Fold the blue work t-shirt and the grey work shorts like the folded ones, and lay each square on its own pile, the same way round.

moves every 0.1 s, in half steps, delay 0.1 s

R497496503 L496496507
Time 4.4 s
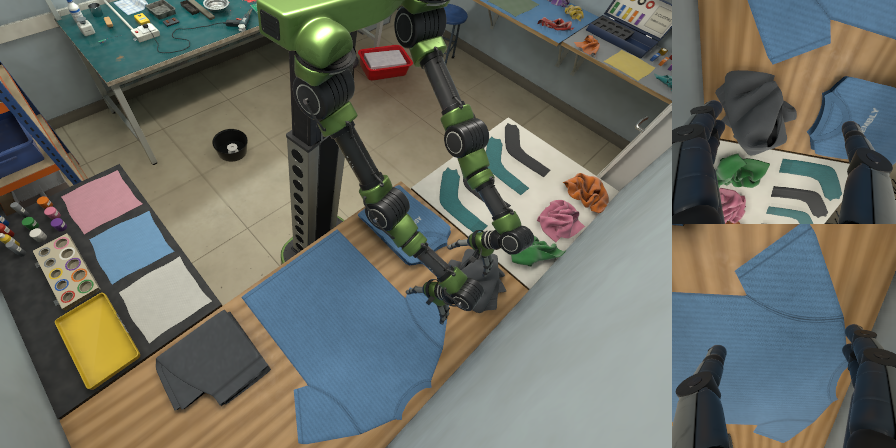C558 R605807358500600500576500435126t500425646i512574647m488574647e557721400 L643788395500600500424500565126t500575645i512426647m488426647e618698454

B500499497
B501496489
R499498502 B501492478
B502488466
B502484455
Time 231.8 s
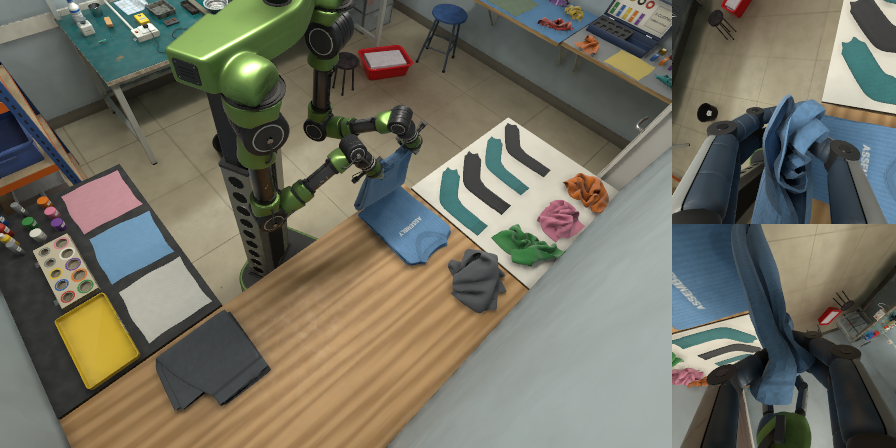C558 R559765476525575561430470565001t500492642i512511645m488510645e466754414 L593765508512581558573532440001t500508643i512489645m488490645e505754520

R502520493 L503520495
R504522493 L504522493
R505522490 L506524492
R505524490 L505524490
R505524490 L505524490
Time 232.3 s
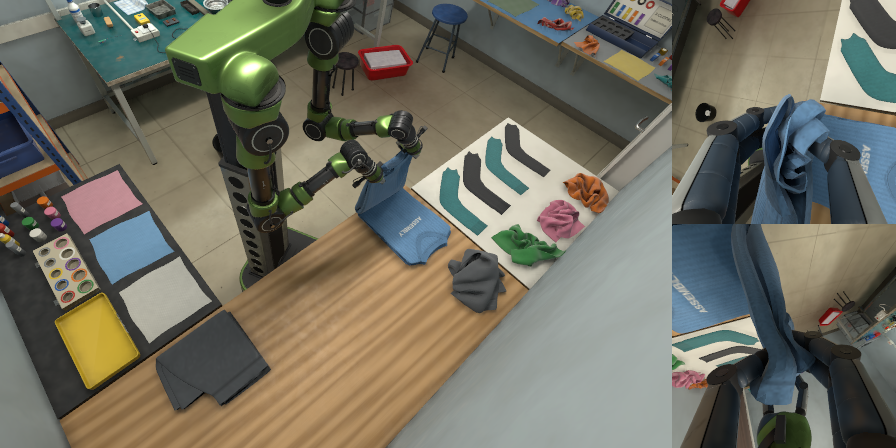C558 R561770474525575561430470565001t500492642i512511645m488510645e464754413 L594770507512581558573533440001t500508643i512489645m488490645e504754520

R507524488 L507522490
R507524488500500500500 L507522490
R509524487 L509522489498500499500
R511524487501500502500 L511524487
R511524487 L511522487
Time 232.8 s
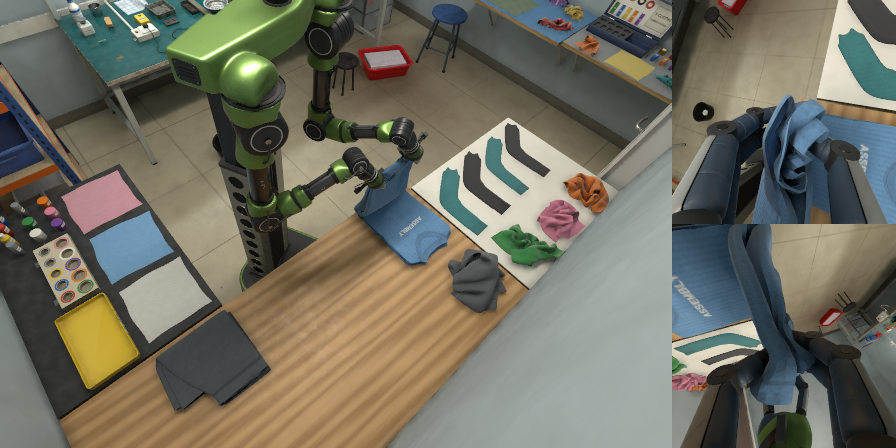C558 R563775472525575561430470565001t500492642i512511645m488510645e463754412 L596775505512581558573532440001t500508643i512489645m488490645e505754520

R513522486 L513522486498502501500
R512522484500500500500 L513522486
R512522484 L513522486
R514522484502500501500 L514522484498500499500
R515522481 L514522484
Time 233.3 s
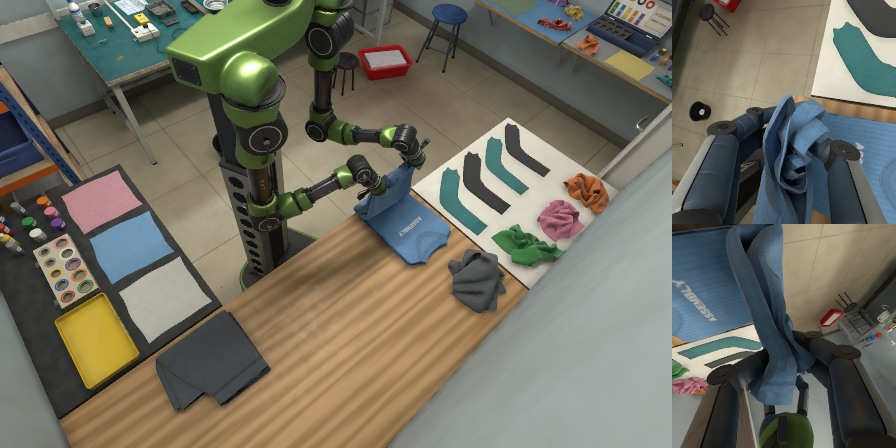C558 R566780469524575562431469565001t500493642i512511645m488510645e463754413 L599780501512581557573532439001t500508643i512489645m488490645e507754519

R515522481 L516520483496500499500
R515520481 L516520483
R517520480501500502500 L518520482
R519520480 L518520482498500499500
R519520480502500501500 L519520480496502499500
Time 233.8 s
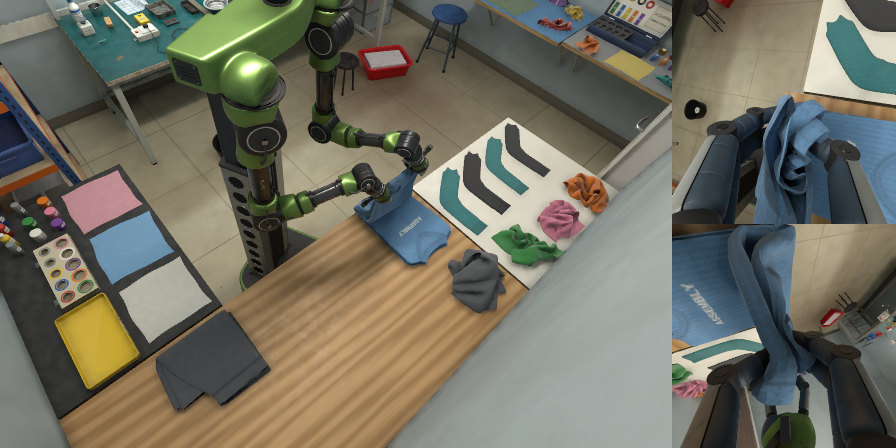C558 R570785465523574563431467565001t500493642i512511645m488510645e464754414 L603785498512583555573531439001t500508643i512489645m488490645e510754517

R519520478502500501500 L519518480
R519518478 L519518480
R519516478501500502500 L517516480498500499500
R518514482 L516514483496500499500
R516512483501498502500 L515512485
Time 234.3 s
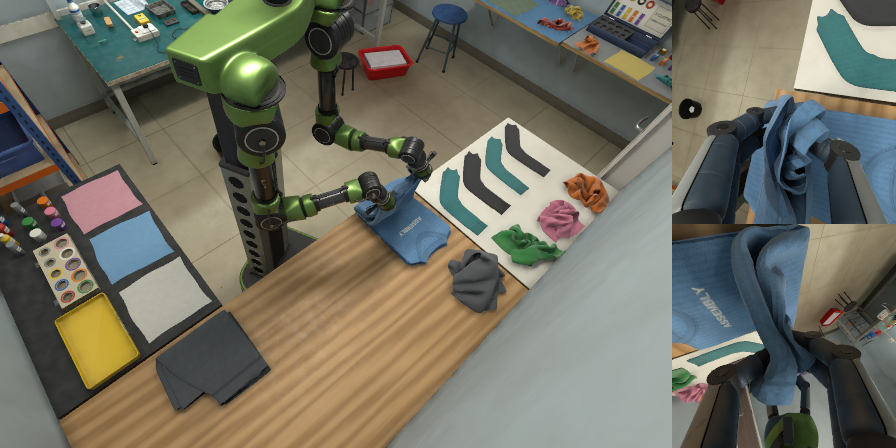C558 R574790460522574564431465564001t500493642i512511645m488511645e466754415 L608789493512584553572529438001t500508643i512489645m488490645e513754515

R513510486 L513508486
R509508489 L509508489
R507506490 L505506490
R504504493 L505504495498500501500
hold
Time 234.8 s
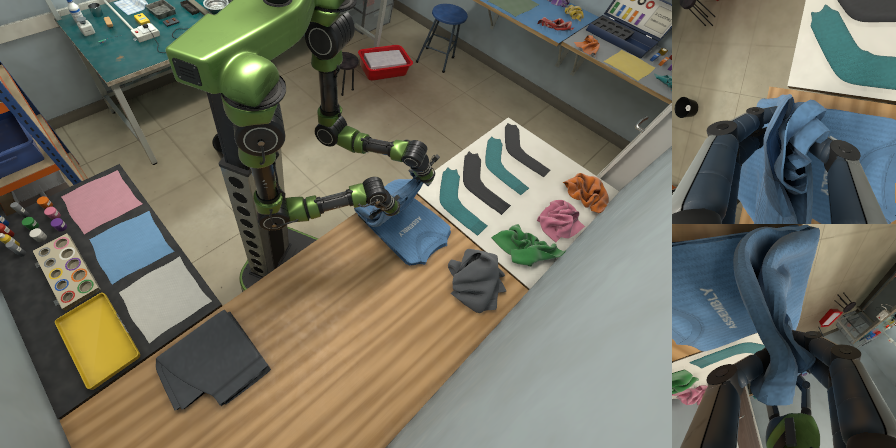C558 R577792457521574564431464563001t500493642i512511645m488511645e469754415 L610792491512584552572528437001t500508643i512489645m488490645e516754514

R499500498
L499498498
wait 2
L498498501
hold
R498498501502500499500
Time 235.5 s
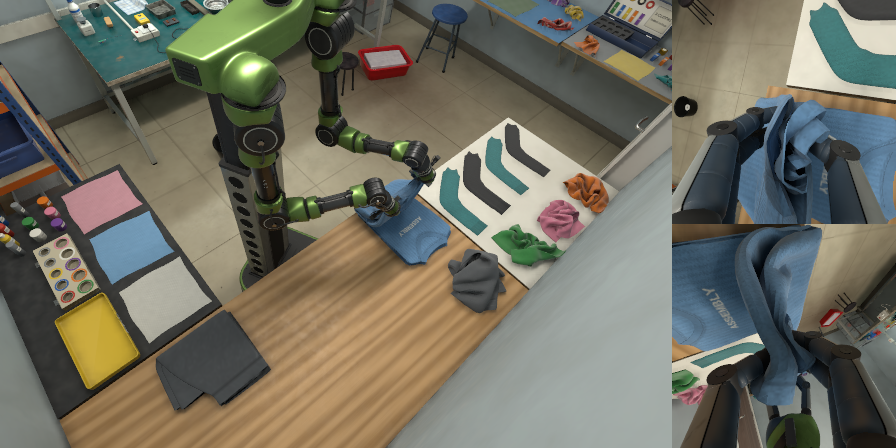C558 R578792457521574564431464563001t500493642i512511645m488511645e469754415 L611792490512585552572528437001t500508643i512489645m488490645e517754513

hold
L499498502
hold
hold
hold
hold
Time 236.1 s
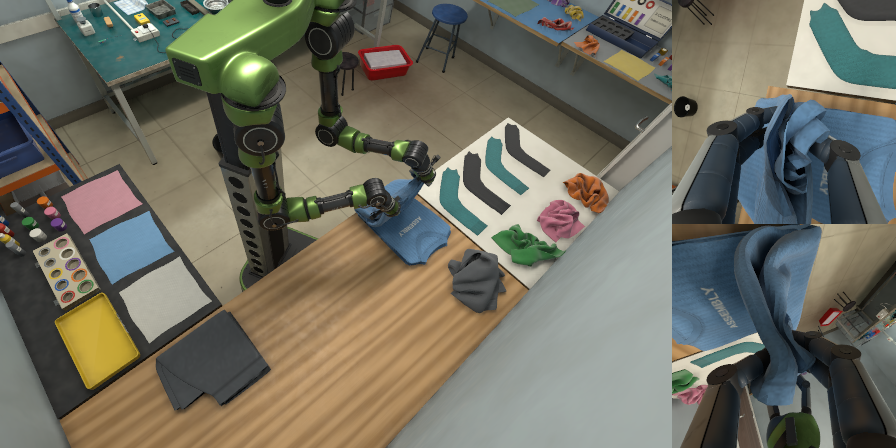C558 R578792457521573565431464563001t500493642i512511645m488511645e469754415 L611792490512585552572528437001t500508643i512489645m488490645e517754514

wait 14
R499500498 L499498498
R501500496 L501500498
R504500493501500502500 L504500493
R509500489 L509500489
R515502485 L515500485
R518502482502500501500 L516502483
R517502480 L517504480
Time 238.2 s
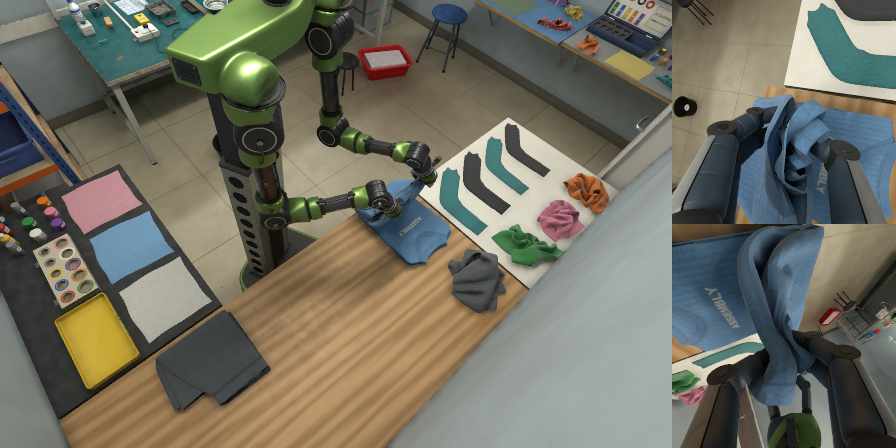C558 R579792455521573565432463563001t500493642i512511645m488511645e471754416 L613792489512585552572528437001t500508643i512489645m488490645e519754512

R517502479503500503500 L519502480500500500500
R519504478 L519502480
R519502478 L519502480501502502500
R519504480501500502500 L519502480
R519502480503500503500 L519504480
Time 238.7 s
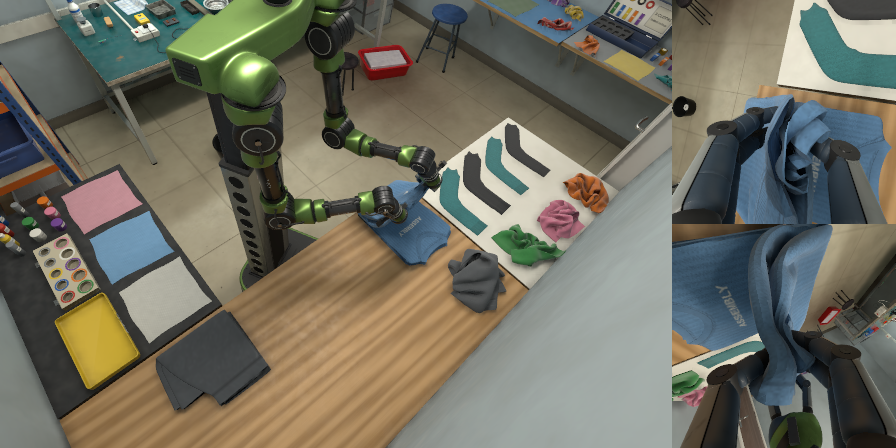C558 R584793451519572567432461562001t500493642i512511645m488511645e475754416 L617793484512585552572529437001t500508643i512489645m488490645e524753509

R519502480 L519502480
R517504479 L517504480
R515502481501500502500 L515502481498500501500
R514502484 L512502484
R509500489501500502500 L509500489
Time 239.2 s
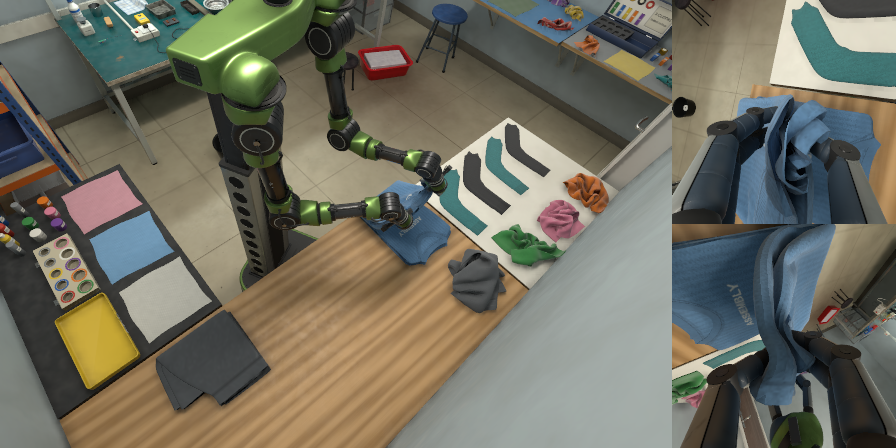C558 R588794446518571568433458561001t500493642i512511645m488511645e480754416 L621794480511585552571530436001t500508643i512489645m488490645e528752506

R504500493 L506500492500500500500
hold
hold
hold
hold
hold
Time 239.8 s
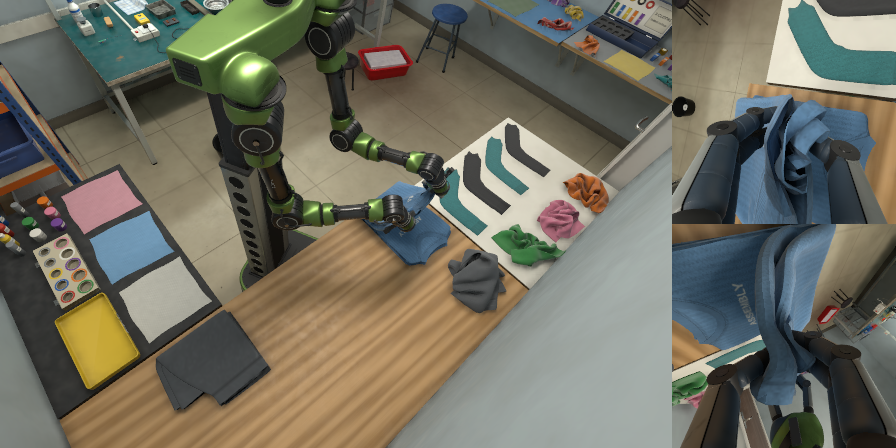C558 R589794445517571568433458561001t500493642i512511645m488511645e482753415 L623794478511585552571530436001t500508643i512489645m488490645e530751505

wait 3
L498496501
Re502506499 Le506506498
Re504516499 Le505514496
Re504526501 Le507524496
R500496500e506534500 L498496501e507532496
Re508540500 Le509538495
Re510544499 Le511542495
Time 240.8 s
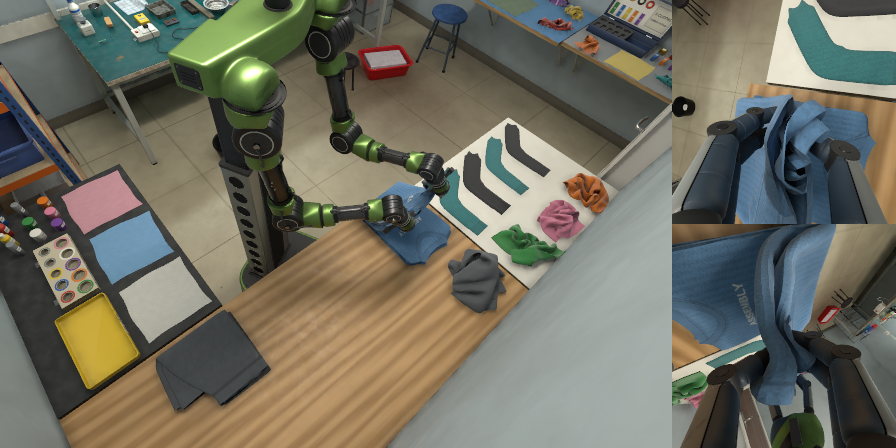C558 R589795445517571568433458561001t500493642i512511645m488511645e482757415 L623794478511585552571530436001t500508643i512489645m488490645e531755505

Re510548499 Le512544492
Re511548501 Le514546492
Re513548501 L498498501e514546492
Re513546501 Le514542492
Re513540501 Le514538492
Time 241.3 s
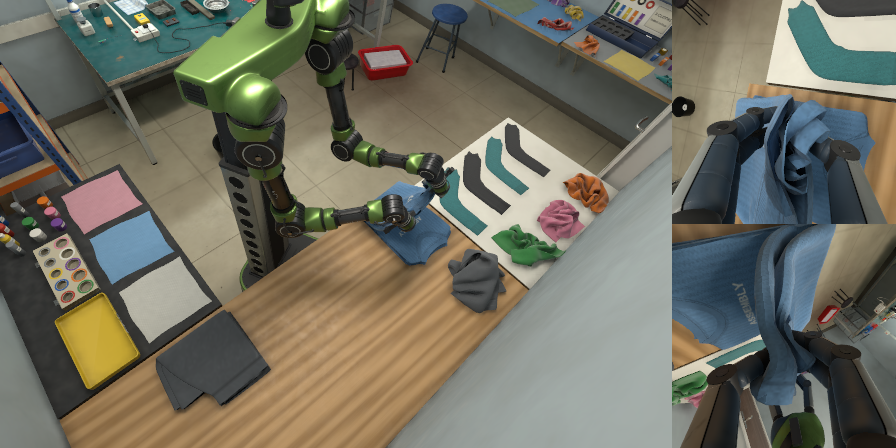C558 R590794445518571568433458562001t500493642i512511645m488511645e484767416 L623794478511585552571529436001t500508643i512489645m488490645e532764504

R498500501e510532499 L498500501e512530492
Re508524500 Le511522495
hold
hold
hold
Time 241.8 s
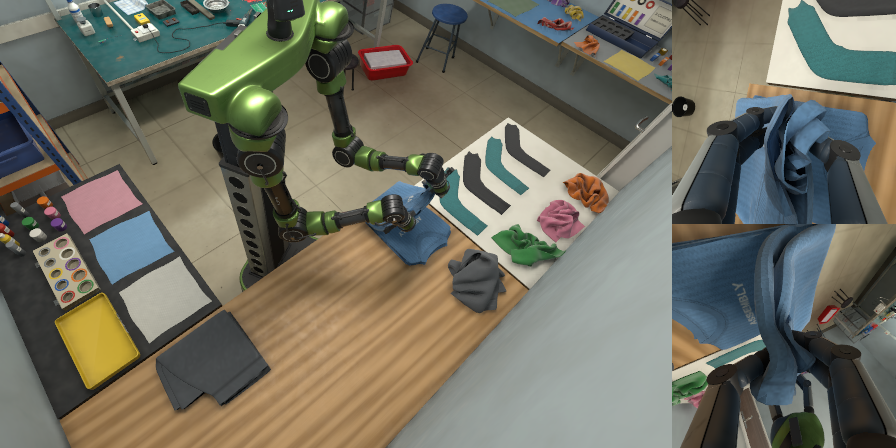C558 R590794445518571568433458561001t500493642i512511645m488511645e486774416 L623794478511585552571530436001t500508643i512489645m488490645e534771503

hold
R498500499 L498500501
R499502498 L500502500
R499506498 L499506498
R501508498502500499500 L501508498
R503512495 L503512495
R504516493 L507514494
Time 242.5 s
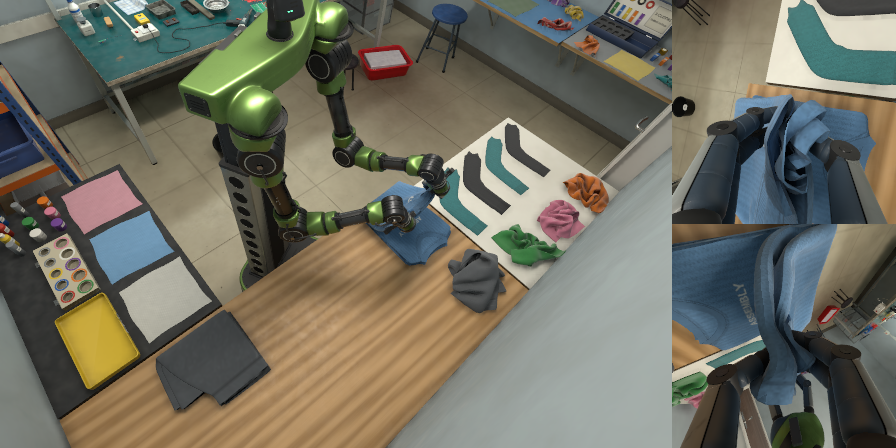C558 R590795445517571568433457561001t500493642i512511645m488511645e486774416 L623795478511585552571530436001t500508643i512489645m488490645e534771502

R506520492501500502500 L508520491501500502500
R510524491 L508524491
R512526490501502502500 L510528491
R512530490 L512530490498500501500
R511530488502502501500 L514530490
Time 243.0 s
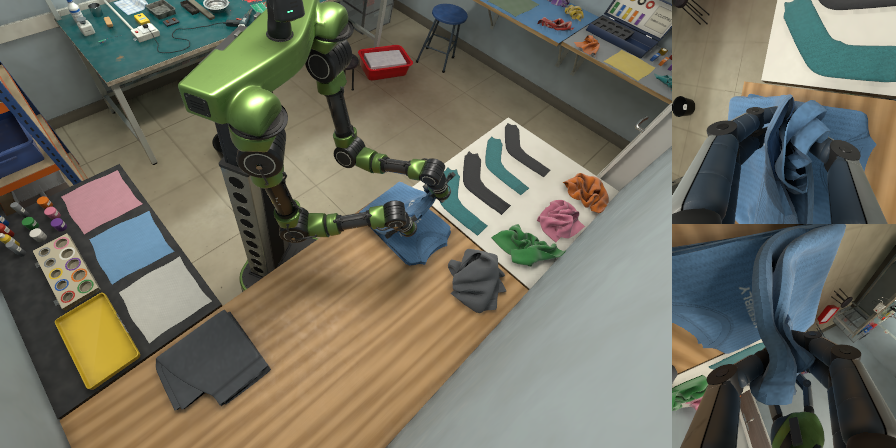C558 R592800443517570569434456561001t500493642i512511645m488511645e487773415 L625800476510585552571531436001t500508643i512489645m488490645e536770502

R513532488 L514530490
R513530488 L512530490
R514532490 L513530488
R511532488501500502500 L511532488
R513532488 L513532488498502501500
